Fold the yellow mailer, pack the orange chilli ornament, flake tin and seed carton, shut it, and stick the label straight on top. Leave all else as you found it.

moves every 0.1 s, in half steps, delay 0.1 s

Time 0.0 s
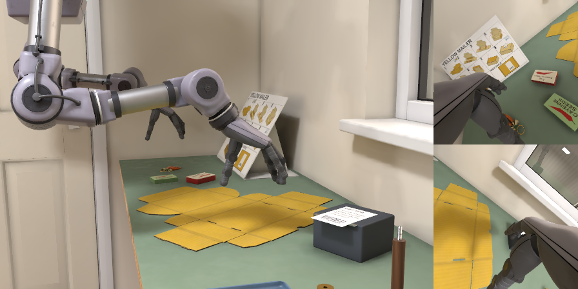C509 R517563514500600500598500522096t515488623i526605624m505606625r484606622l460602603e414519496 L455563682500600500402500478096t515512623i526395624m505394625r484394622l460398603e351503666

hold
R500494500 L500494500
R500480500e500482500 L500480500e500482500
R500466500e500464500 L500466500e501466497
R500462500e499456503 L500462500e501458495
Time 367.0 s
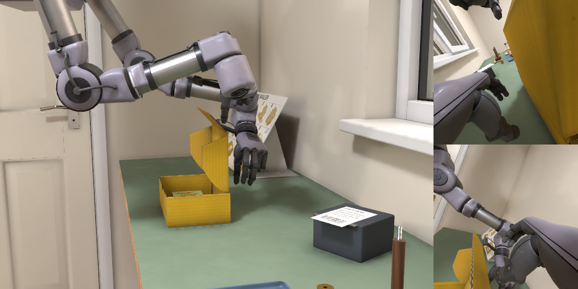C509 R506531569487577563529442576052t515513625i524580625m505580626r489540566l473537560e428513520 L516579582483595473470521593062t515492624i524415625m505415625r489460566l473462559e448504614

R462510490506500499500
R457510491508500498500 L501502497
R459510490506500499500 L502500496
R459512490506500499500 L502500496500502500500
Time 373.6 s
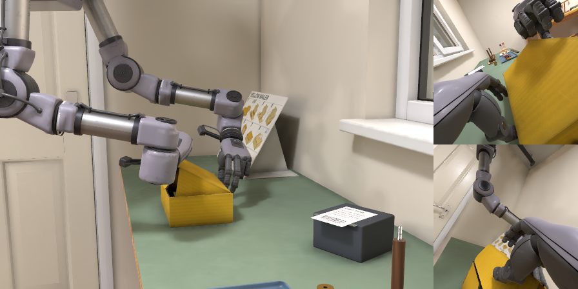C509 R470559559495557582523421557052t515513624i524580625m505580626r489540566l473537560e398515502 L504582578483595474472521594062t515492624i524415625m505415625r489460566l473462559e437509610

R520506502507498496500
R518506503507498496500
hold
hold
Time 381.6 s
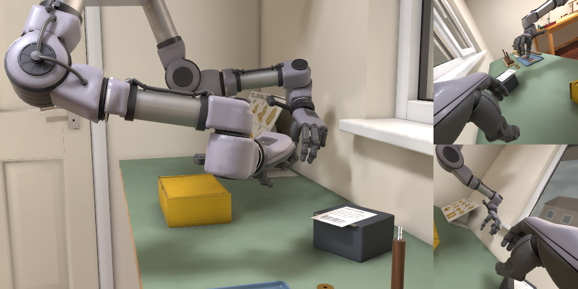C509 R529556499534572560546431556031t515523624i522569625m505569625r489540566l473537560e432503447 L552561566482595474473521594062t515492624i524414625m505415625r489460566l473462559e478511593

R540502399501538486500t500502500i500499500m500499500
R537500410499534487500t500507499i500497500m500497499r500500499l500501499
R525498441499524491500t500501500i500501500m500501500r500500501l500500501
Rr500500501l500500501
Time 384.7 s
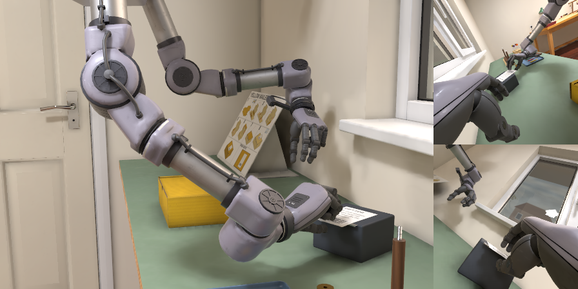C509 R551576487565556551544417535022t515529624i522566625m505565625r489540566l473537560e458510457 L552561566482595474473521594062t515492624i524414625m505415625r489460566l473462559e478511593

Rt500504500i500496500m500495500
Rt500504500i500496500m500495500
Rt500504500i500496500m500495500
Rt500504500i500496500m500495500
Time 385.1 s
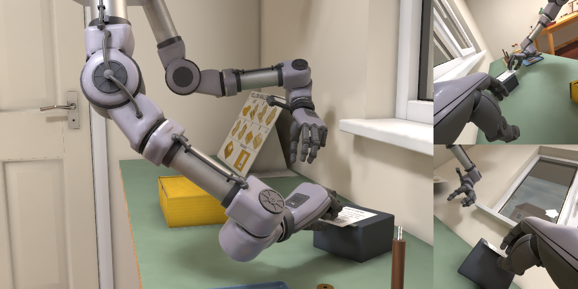C509 R551576487565556551544417535012t515533624i522562625m505559625r489540566l473537560e458510457 L552561566482595474473521594062t515492624i524414625m505415625r489460566l473462559e478511593

Rt500504500i500495500m500495500
Rt500504500i500495500m500495500
Rt500505500i500495500m500495500
Rt500505500i500495500m500500499
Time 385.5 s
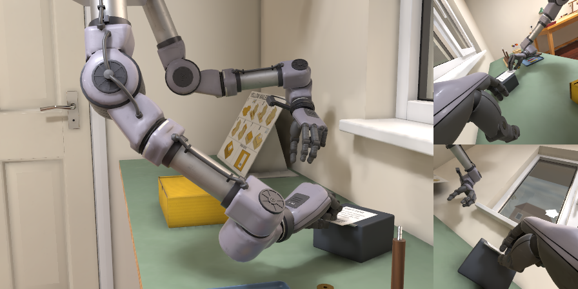C509 R551576487565556551544417535003t515537625i521556625m505554626r489540566l473537560e458510457 L552561566482595474473521594062t515492624i524414625m505415625r489460566l473462559e478511593

Rt500503499i500499500m500497499
Rt500506498i500499499m500496498r500500498l500500498
Rr500500497
Rl500500497
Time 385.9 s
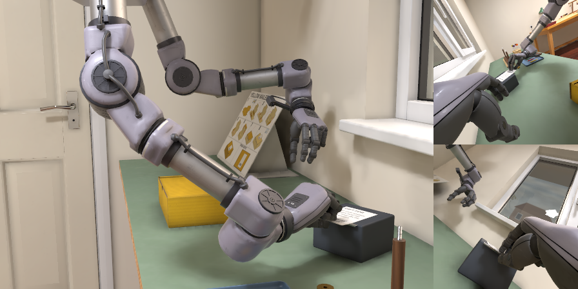C509 R551576486565556551544417535001t515537625i521554625m505554626r489540566l473537559e458510457 L552561566482595474473521594062t515492624i524414625m505415625r489460566l473462559e478511593

R501502502r500500497
Rt501505498l500501498
Rr500501498
Rl500501499
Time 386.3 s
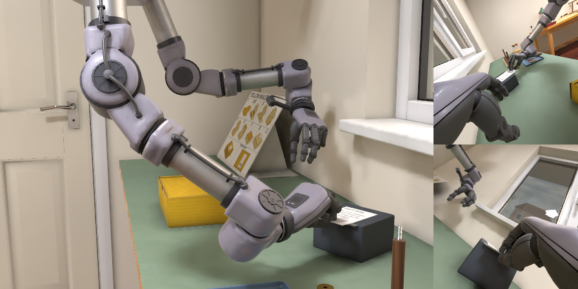C509 R551576487565556551544417535001t515538625i521554625m505554626r489540562l473538556e458510457 L552561566482595474473521594062t515492624i524414625m505415625r489460566l473462559e478511593

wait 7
R501492502
R504480502
R505470504
R505466504
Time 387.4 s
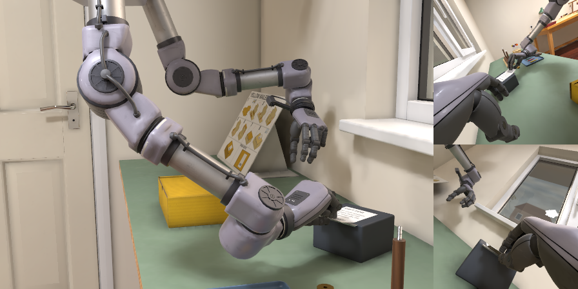C509 R551574487565556551544417535000t515539624i521554625m505553626r488541561l473539555e457510456 L552561566482595474473521594062t515492624i524414625m505415625r489460566l473462559e478511593

R504460502
R505454504
R507450508
R507448508
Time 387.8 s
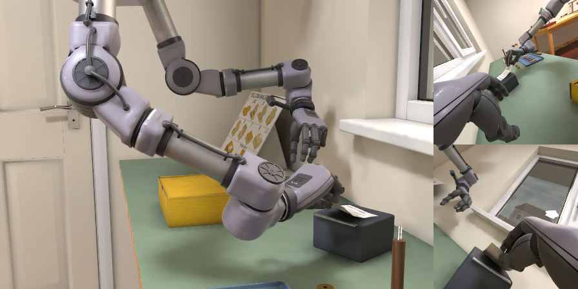C509 R553566488565556551544417535000t515540624i521554625m505552625r488541561l473539555e451509453 L552561566482595474473521594062t515492624i524414625m505415625r489460566l473462559e478511593

R508444505
R503442501
R499438498
R495438496i500498499l500500499
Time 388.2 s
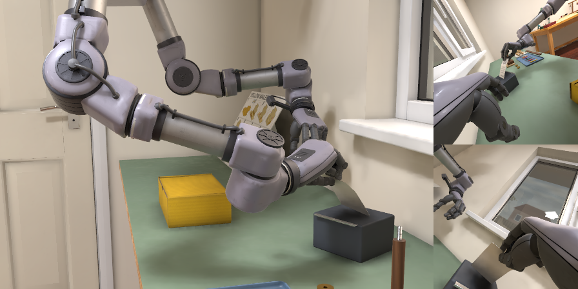C509 R554555489565556551544417535000t515540624i521554625m505552625r488541561l473539555e445506449 L552561566482595474473521594062t515492624i524414625m505415625r489460566l473462559e478511593

R496460498
R498484501
hold
hold
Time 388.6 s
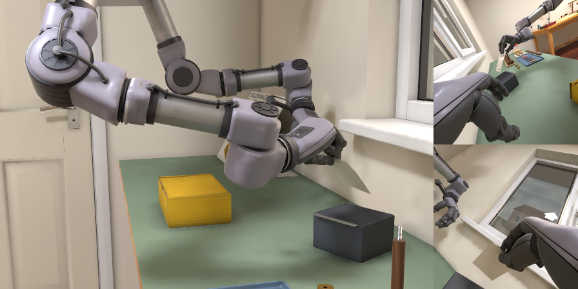C509 R553546488565556551544417535000t515540624i521554625m505552625r488541561l473539555e442503444 L552561566482595474473521594062t515492624i524414625m505415625r489460566l473462559e478511593

hold
hold
R502500499t500502499
R501500497
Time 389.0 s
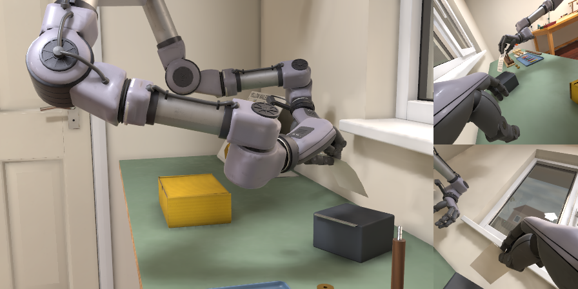C509 R553546488565556551544417535000t515540624i521554625m505552625r488541561l473539555e442503444 L552561566482595474473521594062t515492624i524414625m505415625r489460566l473462559e478511593

R501500497
hold
hold
R494504544501494497500
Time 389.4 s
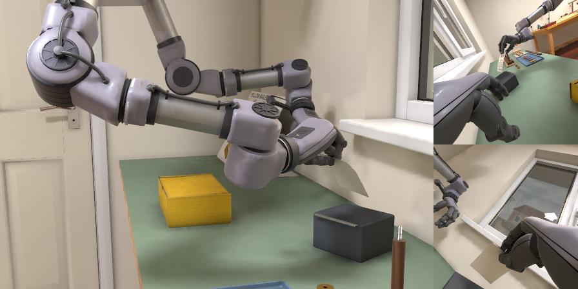C509 R553546488565556551544417535000t515540623i521554625m505552625r488541561l473539555e442503444 L552561566482595474473521594062t515492624i524414625m505415625r489460566l473462559e478511593

R484508586502490496500
R481510612505488497500
R480512610505488497500
R482510609504488495500
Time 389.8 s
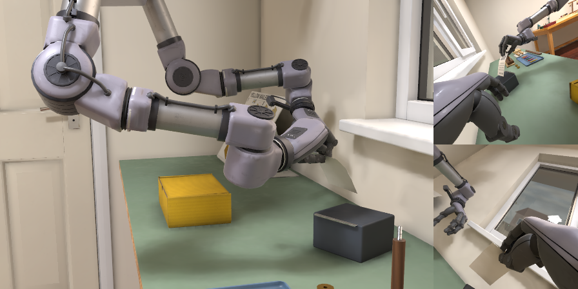C509 R551548502563554556540416536000t515540623i521554625m505552625r488541561l473539555e440508455 L552561566482595474473521594062t515492624i524414625m505415625r489460566l473462559e478511593

R482510609502486496500
R482510606503486498500
R481510607503488498500
R481510607505488497500
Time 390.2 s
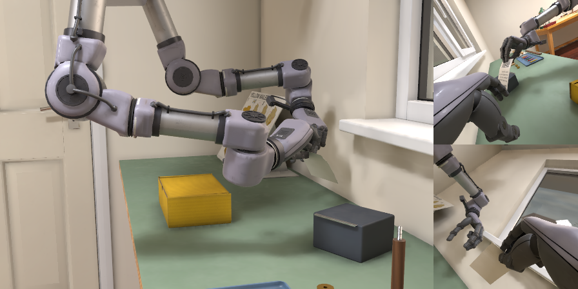C509 R547550525559551563535414537000t515540623i521554625m505552625r488541561l473539555e439514475 L552561566482595474473521594062t515492624i524414625m505415625r489460566l473462559e478511593

R483510599502488496500
R491506562501492497500
R495502522
R497502499501498502500
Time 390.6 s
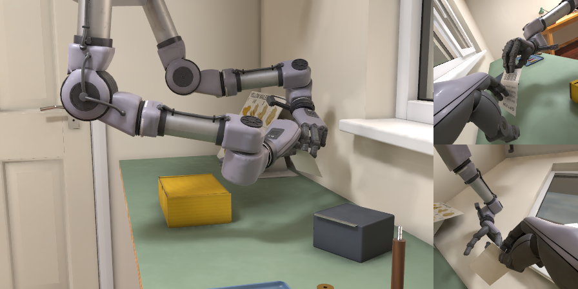C509 R544551545556548568530412537000t515540623i521554625m505552625r488541561l473539555e440515491 L552561567482595474473521594062t515492624i524414625m505415625r489460566l473462559e478511593

hold
hold
B499501499
B495504494
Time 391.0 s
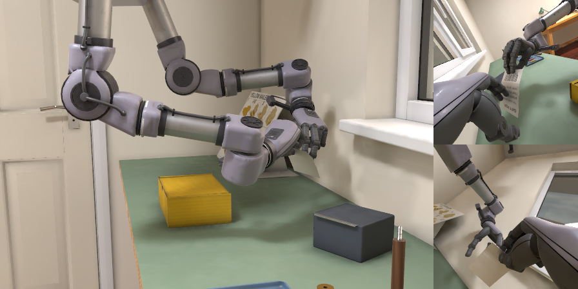C509 R543552545555548569530412537000t515540623i521554625m505552625r488541561l473539555e440515492 L552561566482595474473521594062t515492624i524414625m505415625r489460566l473462559e478511593

R500500500 B489510484
R498500501 B481517472
B473525460
B467531451
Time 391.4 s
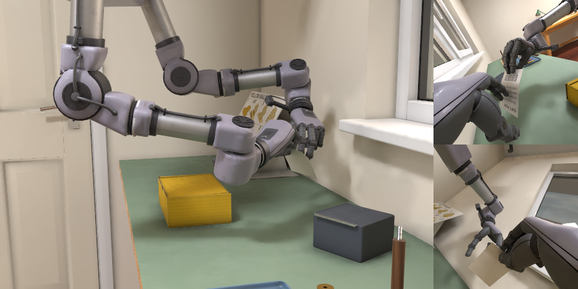C509 R540551544558548566532412536000t515540623i521554625m505552625r488541561l473539555e434515495 L549561565481595474477521595062t515492624i524414625m505415625r489460566l473462559e476511595

B461537442
B457542435
B453547427
B452549425
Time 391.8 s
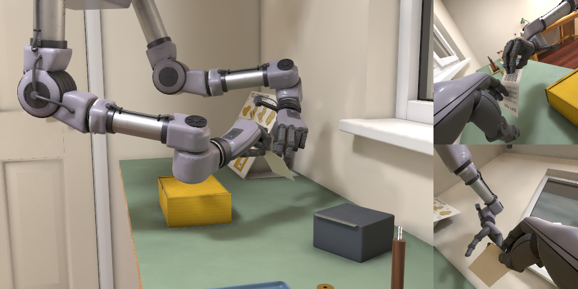C509 R523551542568548556537412530000t515540623i521554625m505552625r488541561l473539555e411515512 L535561562478595478493521597062t515492624i524414625m505414625r489460566l473462559e468511604

B450550422
B449551421
B451549424
B453547428
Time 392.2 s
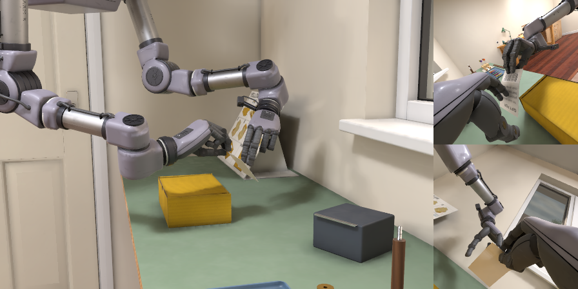C509 R500552546578548540543412521000t515540623i521554625m505552625r488541561l473539555e384515539 L516562562473595484514521597062t515492624i524414625m505415625r489460566l473462559e461511617

B457542435
B462537442
B468531450
B475524461
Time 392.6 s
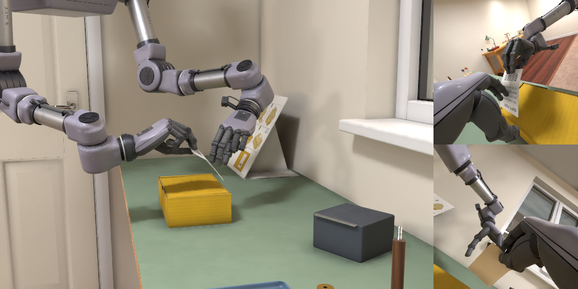C509 R481552552584548524546412513000t515540623i521554625m505552625r488541561l473539555e366515569 L500562565470595489532521592062t515492624i524414625m505415625r489460566l473462559e456511630

B482517472
B490509485
hold
hold
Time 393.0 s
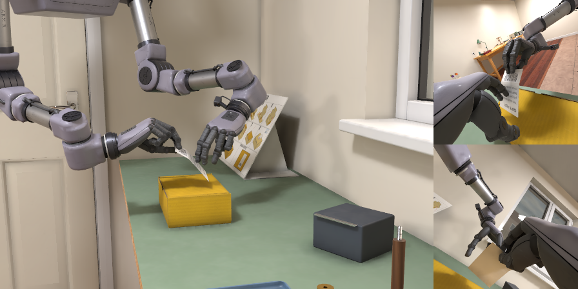C509 R474552556586548517547412508000t515540623i521554625m505552625r488541561l473539555e361515582 L494562567470595492540521589062t515492624i524414625m505415625r489460566l473462559e455511635

hold
hold
hold
hold
R511506522499498498500 L497502518481490500500t500498500i500502500m500501500
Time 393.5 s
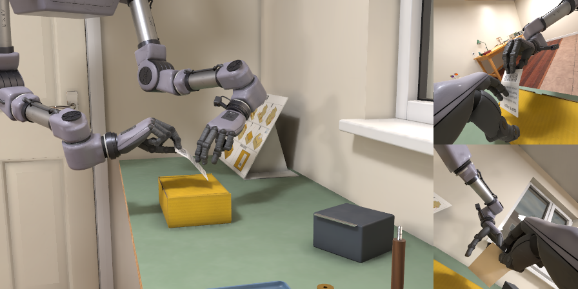C509 R474552556586548517547412508000t515540623i521554625m505552625r488541561l473539555e361515582 L494561567470595491540521589062t515492624i524414625m505415625r489460566l473462559e455511635

R520512541499496498500 L495506538464478498500t500494500i500505500m500505500
R517510539 L493510554456472496500t500491500i499508500m500508500
R507504515 L491508547452472498500t500489500i499510500m500511500
L491506543452472498500t500489500i499511500m500511500
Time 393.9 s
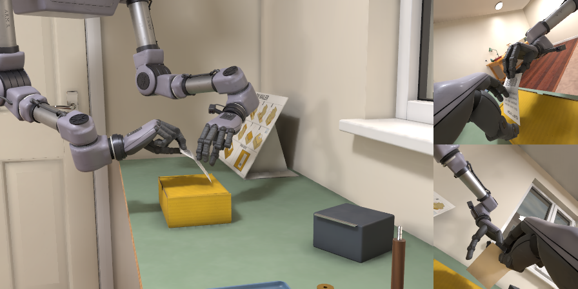C509 R477553562586547518546412509000t515540623i521554625m505552625r488541561l473539555e364515586 L494562573473591469530538588053t515487624i524419625m505419625r489460566l473462559e451515651

L491508547452472498500t500490500i499511500m500511500
L491510547451472497500t500491500m500505500
L492510545454474497500t500498500i500505500m500505500
L496506528471482499500t500498500i500504500m500504500
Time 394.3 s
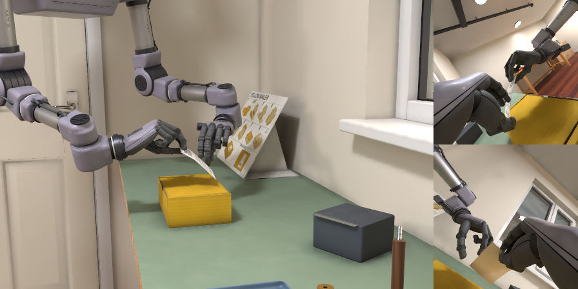C509 R477553562586547518546412510000t515540623i521554625m505552625r488541561l473539555e364515586 L492563580484576437515565574028t515475624i522431625m505431625r489460566l473462559e446514673

L500502512i500501500m500501500
Lt501492498i500504499m500504498r500500499l500500499
Lt500498500i500501500m500501500r500500501l500501500
R500504500 Lt500497499i500502499m500502499r500501500l500500499
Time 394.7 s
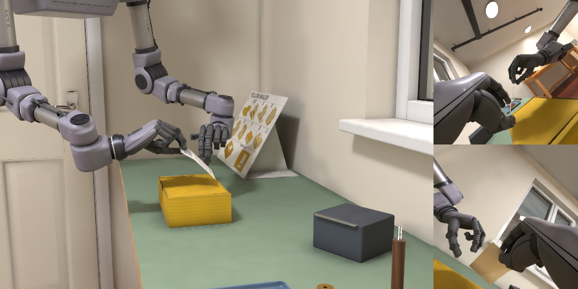C509 R477553562586547518546412510000t515540623i521554625m505552625r488541561l473539555e364515586 L492563583490567427510574566023t515472624i522435625m505434625r489460566l473462559e446513679

R500520496 L500500496t499503501i500499500m500499501r500500501l500500501
R498538489 L503500489t500499500i500501500m500501500
R493542488 L503500486t501493498i500504499m500503499r500499498l500500499
R488538491 L505502485t500500501i500499500m500500501r500500499l500499500
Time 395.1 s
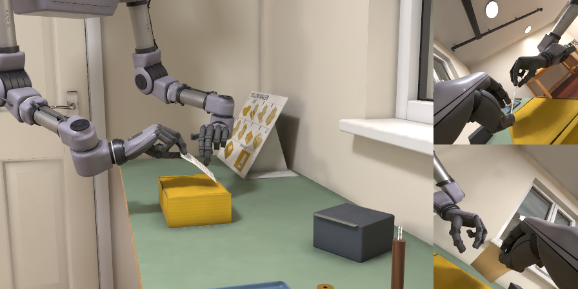C509 R477557561586547518546412510000t515540623i521554625m505552625r488541561l473539555e365515583 L492563582489567427509574566020t515471624i522436625m505435625r489460566l473462560e446513678

R484532496 L505504478t500502501i500498501m500499501r500501500l500500501
R484530496 L507506465m500498501r500500501l500500501
R484530496 L511508452r500500501
R486530497 L512512446
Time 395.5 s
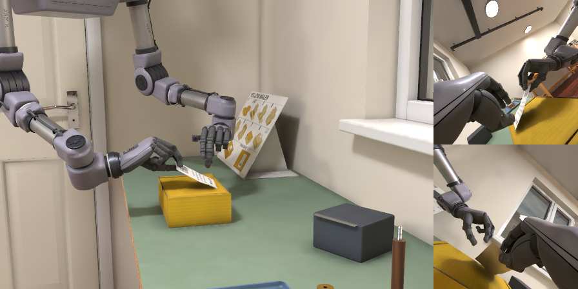C509 R474564560586547518546412510000t515540623i521554625m505552625r488541561l473539555e365516578 L493564578489567427509574566020t515470624i522435626m505436626r489460566l473462560e447514673

R490530499 L513514443
R492528498 L513516448
R495520499 L508520460
L504522476
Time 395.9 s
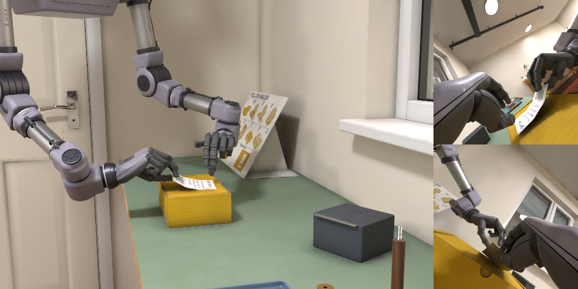C509 R471570559586547518546412510000t515540623i521554624m505552625r488541561l473539555e367516574 L496567566489567426510574566020t515471624i522435626m505435625r489460566l473462560e450515661

L502526492
R500500500 L501524497
L500516500
hold
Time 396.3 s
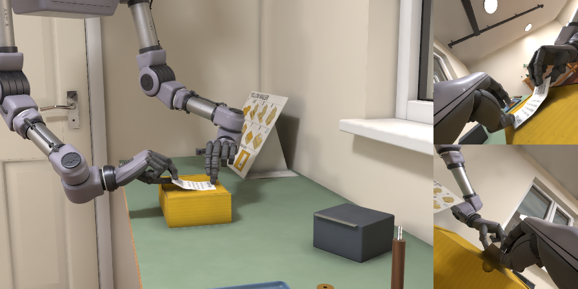C509 R471571559586547518546412510000t515540623i521553624m505552625r488541561l473539555e367516573 L496572563489567426509574566019t515470624i522435626m505435625r489460566l473462560e454515656

Lt499504501
Lt499505501
Rt500502500m500499499 Lt499506501
R500498500t500501500m500499500
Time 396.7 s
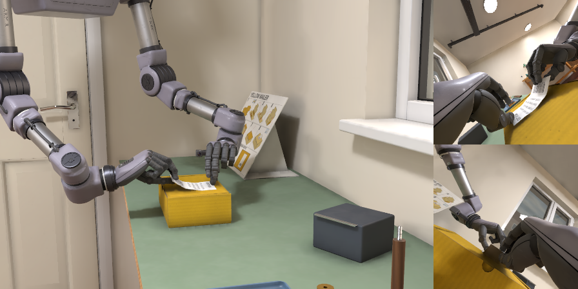C509 R471571559586547518546412510000t515540623i521553624m505552625r488541561l473539555e367516573 L496572563489567427510574566017t516467624i522435626m505435625r489460566l473462560e454514656

Rt500499500i500501500m500501500 Lt499507501
R500496500 Lt499508501
R498496501t500499500i500502500m500501500
R497496499t500498500i500502500m500502500 Lt498509502
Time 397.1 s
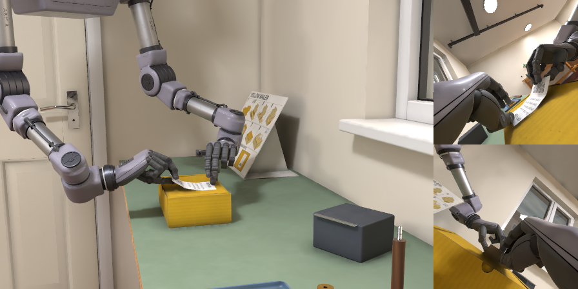C509 R471571559586547518546412510000t515539624i521553624m505553625r488541561l473539555e367516574 L496572563489567427510574566018t516468624i522435626m505435625r489460566l473462560e454514655

R493496500t500496500i500504500m500503500
R481498495t500492500i501507501m500508500r500500502l500500501 Lt498509502
R465498493t500492500m500508500r500499503l500499503 Lt498510502
R453498488t500493500r500499504l500499504
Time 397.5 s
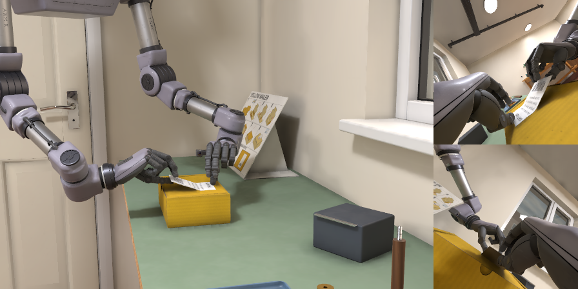C509 R470570559586547518546412510008t515534624i521558624m505556625r489541561l473539555e365516574 L496572563489567426510574566018t516468624i522435626m505435625r489460566l473462560e454515655

R448502487 Lt497511502
R446510481501500502500t500495500i500503500m500503500r500500502l500500502
R452522478500500504500t500496500i500503500 Lt497512502
R469542476497500511500l500500501 Lt497512501
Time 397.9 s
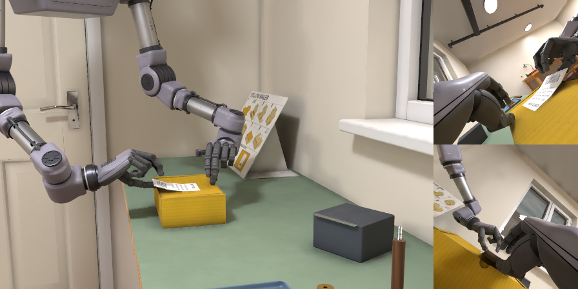C509 R460571556586548518547412510020t515527624i522562625m505563625r489540565l473538559e357515573 L496572563489567426509574566019t516469624i522435626m505435625r489460566l473462560e454514656

R489556478496500516500
R505552485496500516500t499499500i500501500 Lt497513501
R513540490497500514500
R522526498497500511500t498498501 Lt497513502
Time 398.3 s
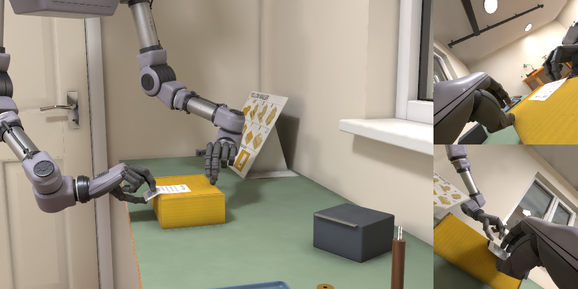C509 R457580552582555517554416511022t516528624i522564625m505565625r489540566l473538559e359515568 L496572563489567426509574566019t515470624i522435626m505435625r489460566l473462560e454514656

R532520506t500503500m500494499 L497506502500500500500
R527516510t500504500i499493499m500490498 Lt501512502
R518518510i499492499m500489498 L493508504t503512502
Ri499491499m500488498 L485508502t504512502
